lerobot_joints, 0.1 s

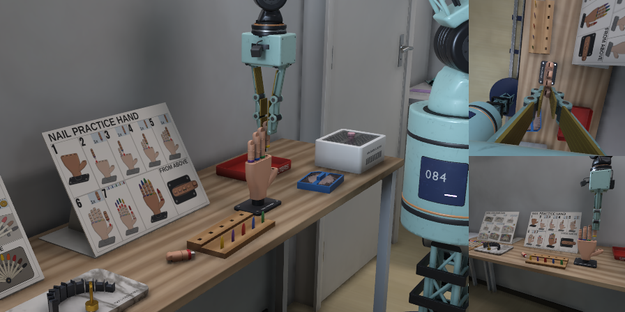R joints 51 27 135 0 18 -51, 359 -405 219, 0 0 -100, 1 -100 0, 16. Torso joints 161. Camera 1794 504 623, -78 -55 -28, -58 82 0
{"j1.pos": 50.9, "j2.pos": 26.6, "j3.pos": 135.1, "j4.pos": 0.1, "j5.pos": 18.3, "j6.pos": -51.3, "grip.pos": 9, "t1.pos": 160.7}

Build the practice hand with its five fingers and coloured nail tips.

{"j1.pos": 50.8, "j2.pos": 27.1, "j3.pos": 135.2, "j4.pos": 0.1, "j5.pos": 17.7, "j6.pos": -51.3, "grip.pos": 0, "t1.pos": 160.7}
